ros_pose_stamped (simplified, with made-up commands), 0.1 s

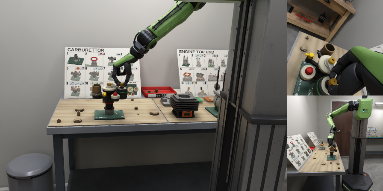R 291 -406 150, 0 -2 -100, 97 -24 0, 11, tips 15 32 124, 23 60 125, 6 57 124, -10 40 65. Base. Camera 220 719 414, -2 -96 -27, -100 1 4
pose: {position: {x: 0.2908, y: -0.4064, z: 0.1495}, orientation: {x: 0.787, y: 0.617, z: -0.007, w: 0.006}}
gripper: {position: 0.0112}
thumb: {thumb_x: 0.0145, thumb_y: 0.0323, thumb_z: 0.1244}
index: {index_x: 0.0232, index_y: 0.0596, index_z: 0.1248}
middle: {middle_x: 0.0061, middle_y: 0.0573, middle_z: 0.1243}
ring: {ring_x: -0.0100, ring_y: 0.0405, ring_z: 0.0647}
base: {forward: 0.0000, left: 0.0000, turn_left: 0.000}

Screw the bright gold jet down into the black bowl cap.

pose: {position: {x: 0.2910, y: -0.4064, z: 0.1500}, orientation: {x: 0.902, y: 0.432, z: 0.001, w: 0.004}}
gripper: {position: 0.0000}
thumb: {thumb_x: 0.0159, thumb_y: 0.0415, thumb_z: 0.1220}
index: {index_x: 0.0228, index_y: 0.0586, index_z: 0.1244}
middle: {middle_x: 0.0061, middle_y: 0.0558, middle_z: 0.1236}
ring: {ring_x: -0.0099, ring_y: 0.0404, ring_z: 0.0619}
